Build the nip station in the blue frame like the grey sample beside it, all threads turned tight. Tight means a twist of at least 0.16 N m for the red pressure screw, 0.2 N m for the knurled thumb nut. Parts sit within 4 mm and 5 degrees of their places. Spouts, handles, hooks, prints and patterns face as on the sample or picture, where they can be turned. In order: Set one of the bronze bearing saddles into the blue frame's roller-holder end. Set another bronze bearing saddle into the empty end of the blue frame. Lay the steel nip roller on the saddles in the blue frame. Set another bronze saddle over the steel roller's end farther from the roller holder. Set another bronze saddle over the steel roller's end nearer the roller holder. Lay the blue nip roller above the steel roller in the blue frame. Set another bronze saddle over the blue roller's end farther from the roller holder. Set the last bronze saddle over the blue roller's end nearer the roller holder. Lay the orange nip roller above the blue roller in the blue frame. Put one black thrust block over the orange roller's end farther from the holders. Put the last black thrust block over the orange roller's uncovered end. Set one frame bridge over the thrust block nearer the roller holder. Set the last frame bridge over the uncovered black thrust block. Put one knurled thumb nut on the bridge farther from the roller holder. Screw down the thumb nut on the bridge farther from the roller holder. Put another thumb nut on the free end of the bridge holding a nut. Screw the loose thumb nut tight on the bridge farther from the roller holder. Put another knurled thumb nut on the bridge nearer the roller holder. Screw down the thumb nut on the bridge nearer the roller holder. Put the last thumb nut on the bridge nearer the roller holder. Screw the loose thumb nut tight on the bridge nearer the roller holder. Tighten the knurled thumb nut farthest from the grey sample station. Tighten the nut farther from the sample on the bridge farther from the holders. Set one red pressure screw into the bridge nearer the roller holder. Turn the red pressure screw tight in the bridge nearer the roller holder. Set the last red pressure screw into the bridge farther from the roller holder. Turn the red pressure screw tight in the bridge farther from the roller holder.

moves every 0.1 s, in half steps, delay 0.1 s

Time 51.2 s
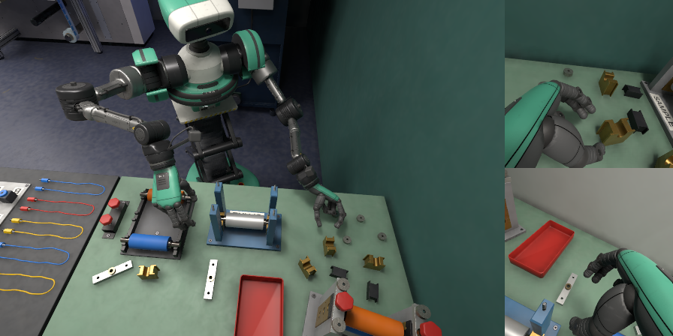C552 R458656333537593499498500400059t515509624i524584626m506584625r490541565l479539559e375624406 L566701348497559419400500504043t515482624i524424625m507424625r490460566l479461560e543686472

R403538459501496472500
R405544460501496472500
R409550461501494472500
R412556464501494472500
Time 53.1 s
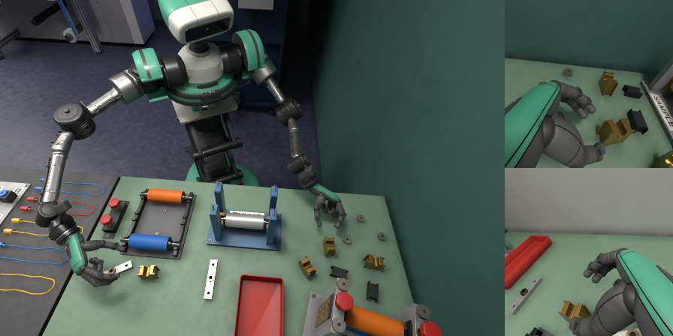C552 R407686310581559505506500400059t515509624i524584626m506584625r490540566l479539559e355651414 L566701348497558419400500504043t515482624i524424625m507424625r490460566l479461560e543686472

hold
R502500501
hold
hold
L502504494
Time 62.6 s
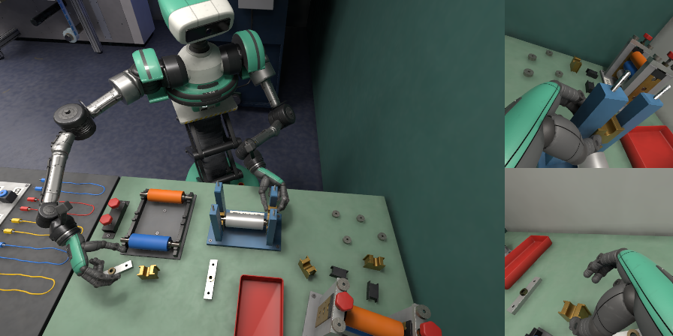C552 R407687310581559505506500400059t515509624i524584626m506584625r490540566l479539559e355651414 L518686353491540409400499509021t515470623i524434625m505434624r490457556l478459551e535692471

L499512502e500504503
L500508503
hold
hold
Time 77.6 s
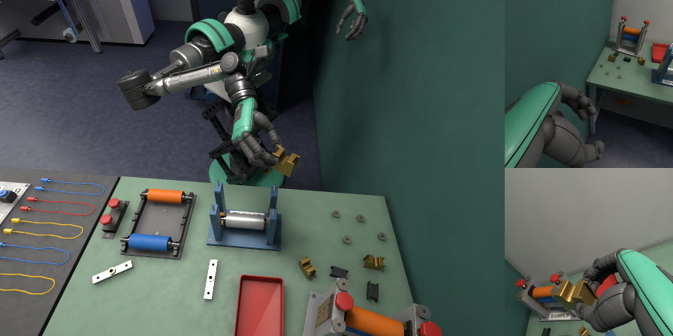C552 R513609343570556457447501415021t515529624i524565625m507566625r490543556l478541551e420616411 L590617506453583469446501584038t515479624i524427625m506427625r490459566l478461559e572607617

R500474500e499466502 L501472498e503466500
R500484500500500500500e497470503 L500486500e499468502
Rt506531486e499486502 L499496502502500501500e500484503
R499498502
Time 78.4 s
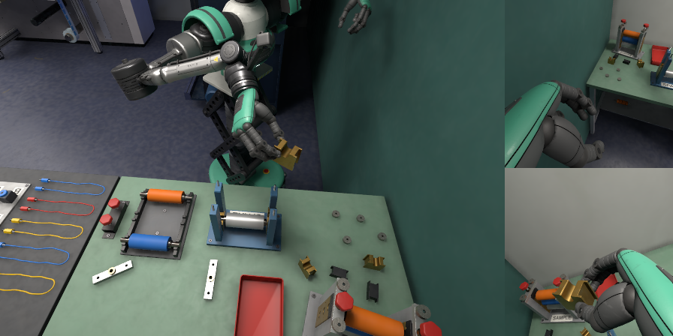C552 R513603343570557457447500415021t516530623i524566625m507566625r490543556l478541551e419609412 L590612506453583469446500584038t515479624i524427625m506427625r490459566l478461559e572600617

B505498491
B510495481
B515491470
B520488461
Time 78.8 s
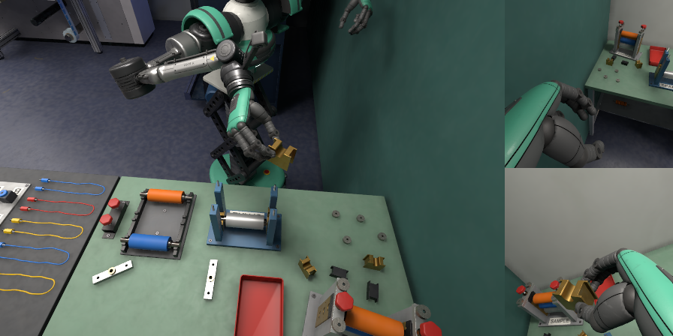C552 R509603342569557455445500416021t516530623i524566625m507566625r490543556l478541551e417609412 L590611502452582470448501586038t515479624i524427625m506427625r490459566l478461559e576600612

R499502492 B524486452
B528484444
R498498499500500500500 B531482437
R499496502 B534479431
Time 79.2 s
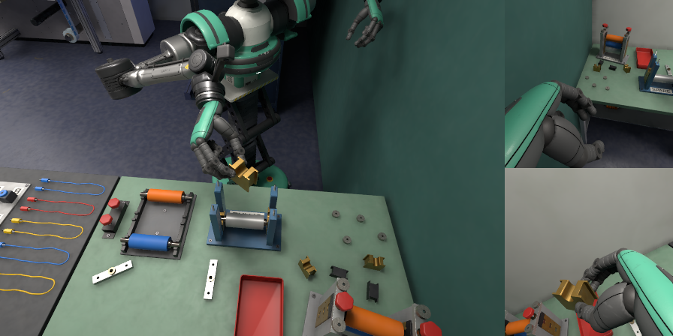C552 R488603329562557446434500425021t516530623i524566625m507566625r490543556l478541551e407609412 L591612476448583478461500592038t515479624i524427625m506427625r490459566l478461559e592600588

B536478427
B538477423
B539476421
B539475420
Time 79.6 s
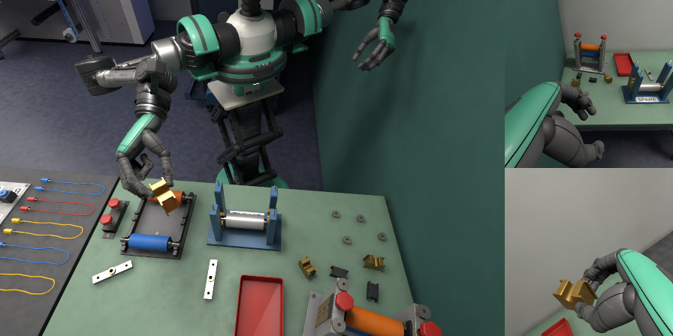C552 R452603317548557433419500441021t516530623i524566625m507566625r490543556l478541551e391609416 L585612438444582490482500598038t515479624i524427625m506427625r490459566l478461559e610600547

Rt504530487i497483494 L497498503 B539476421
B538477423
B536478426
B534479430
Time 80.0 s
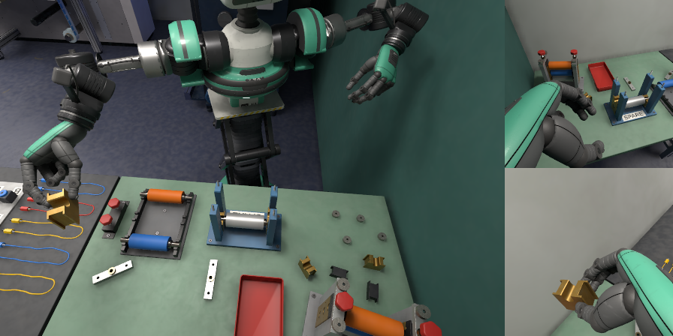C552 R410603312531557424407500462021t516530623i524566625m507566625r490543556l478541551e375609424 L568612399444583503506500600038t515479624i524427625m506427625r490459566l478461559e619600499

B531481436
B528484444
B524486452
B520489460
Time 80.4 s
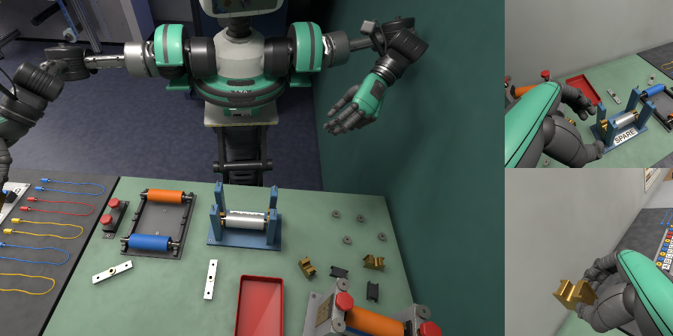C552 R376604317516557419402501481021t516530623i524566625m507566625r490543556l478541551e363609433 L548612371445583514525500597038t515479624i524427625m506427625r490459566l478461559e618600459

B515491469
B510494479
B505497489
hold
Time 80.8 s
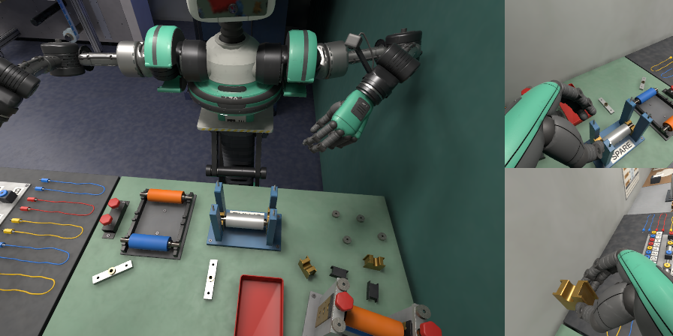C552 R360604321508557418400501490021t516530623i524566625m507566625r490543556l478541551e358609439 L537612359447583519534500594038t515479624i524427625m506427625r490459566l478461559e614600440

hold
hold
hold
hold
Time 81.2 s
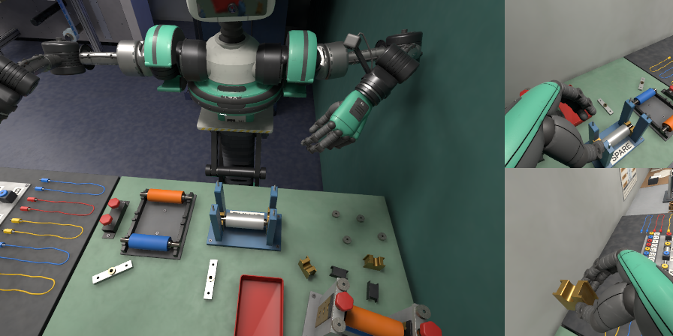C552 R359603323507557418400500492021t516530623i524566625m507566625r490543556l478541551e358609439 L536611359447583520535500594038t515479624i524427625m506427625r490459566l478461559e614599439

hold
hold
hold
hold
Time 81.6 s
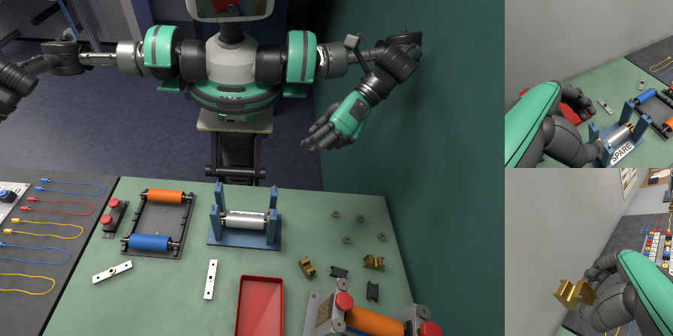C552 R359603323507557418400500492021t516530623i524566625m507566625r490543556l478541551e358609439 L535612358447583520535500594038t515479624i524427625m506427625r490459566l478461559e614599439

R509494505498494499500
R516492509497486500500t503530487
R522490511497480500500
R526488512497476500500
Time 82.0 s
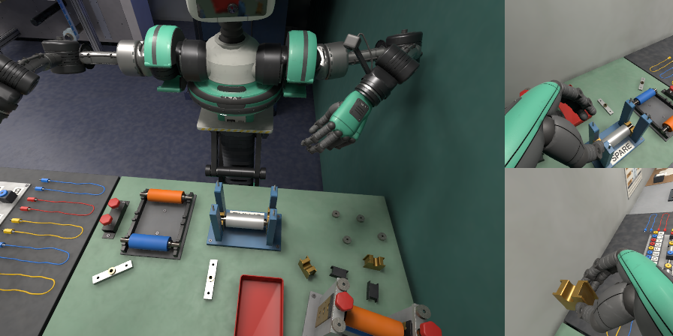C552 R361603323511556418401500487021t516530623i524566625m507566625r490543556l478541551e358608441 L536612358447583520535500594038t515479624i524427625m506427625r490459566l478461559e614599439

R534486516496470499500
R540484518495464496500
R542486518497462497500
R544486517496462499500
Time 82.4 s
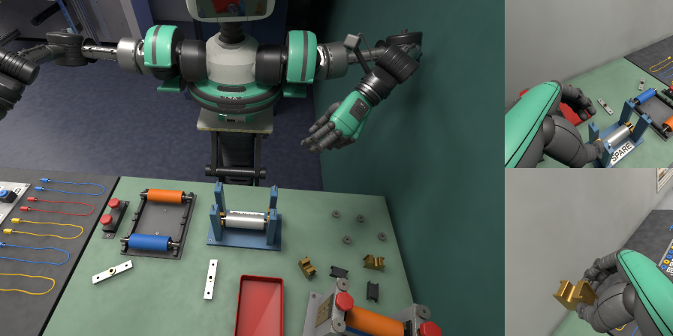C552 R369601326530554422406501465021t515530623i524566625m507566625r490543556l478541551e358606449 L536611358447583520535500594038t515479624i524427625m506427625r490459566l478461559e614599439

R544488517497462497500
R544490517497462497500
R545490515495460496500
R545490515497460497500
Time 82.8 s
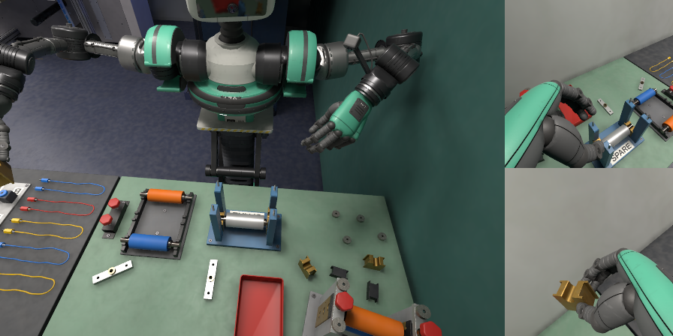C552 R379599330551553432420501440021t515530623i524566625m507566625r490543556l478541551e359605455 L536611358447583520535500594038t515479624i524427625m506427625r490459566l478461559e614599439

R545492512497460497500
R545496512498462496500
R548498512498462496500
R548496512498460496500
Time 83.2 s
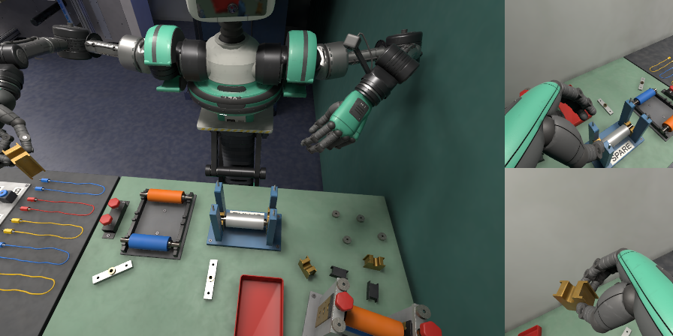C552 R390598333570550449441501420021t514530623i524566625m507566625r490543556l478541551e359605456 L536611358447583520535500594038t515479624i524427625m506427625r490459566l478461559e614599439

R548498512500460497500
R549500511498460499500
R550504509498462499500
R549506511500462497500t506530488
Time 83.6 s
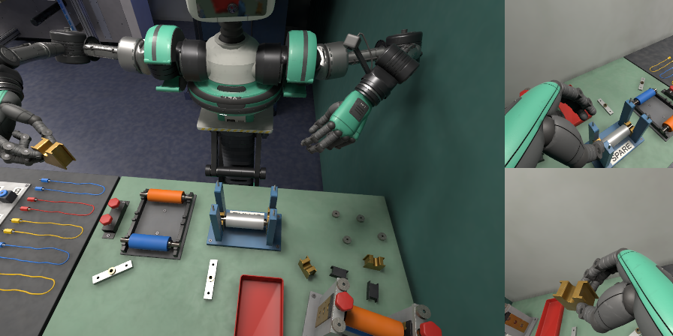C552 R401598337583549472467501406021t514530623i524566625m507566625r490543556l478541551e358607451 L536611358447583520535500594038t515479624i524427625m506427625r490459566l478461559e614599439

R549508511500460497500
R550508509500460497500
R552512508501462498500
R552514508501462498500
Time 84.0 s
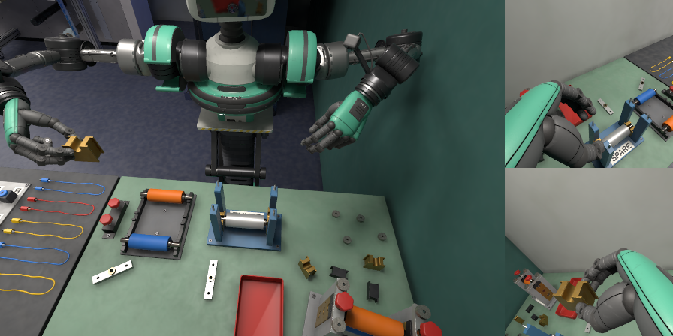C552 R412600340588548497496501400021t515530624i524566625m507566625r490543556l478541551e358608443 L536611358447583520535500594038t515479624i524427625m506427625r490459566l478461559e614599439

R553516506500462497500
R553518506498462499500
R553524506500462500500
R554526505500462500500e511508441
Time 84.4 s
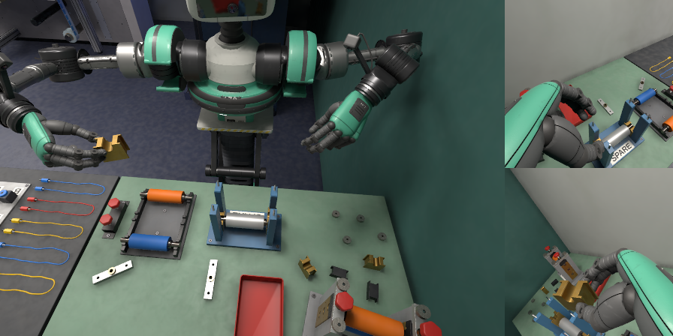C552 R423604342585547522525501403021t515530624i524566625m507566625r490543556l478541551e359611431 L536611358447583520535500594038t515479624i524427625m506427625r490459566l478461559e614599439

R556530503500462500500e515506439
R557534504500462500500
R557540504499462502500
R557542504499462502500
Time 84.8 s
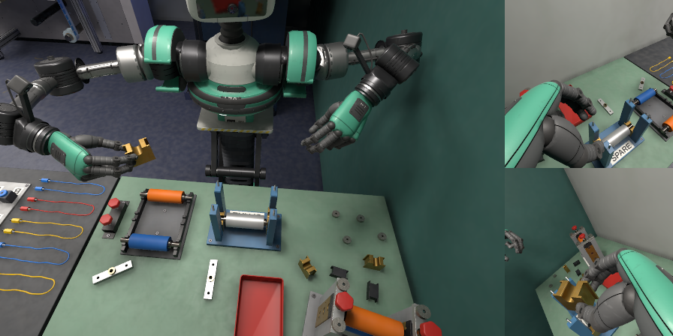C552 R435611343575547546551501414021t515530624i524566625m507566625r490543556l478541551e362613418 L536612358447583520535500594038t515479624i524427625m506427625r490459566l478461559e614600439

R558548503499462502500
R560552501497462503500
R560556501497462503500
R560556501496462502500
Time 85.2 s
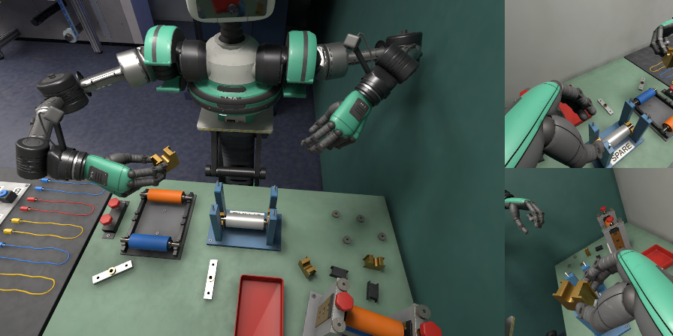C552 R445620345560549563572501430021t515530624i524566625m507566625r490543556l478541551e369617404 L536611358447583520535500594038t515479624i524427625m506427625r490459566l478461559e614600439

R558556503497462500500
R558556503496462502500e561514439
R560556504496462502500
R558554503496464502500
